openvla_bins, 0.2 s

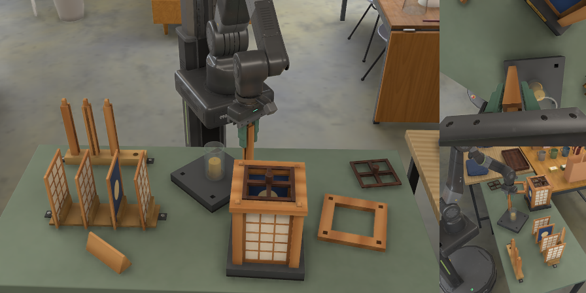R 78 -18 1453, 2 80 59, -75 41 -52, 30. Base. Camera 1013, -2 -80 -60

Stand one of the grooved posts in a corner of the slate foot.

128 128 128 128 128 128 98 128 128 128
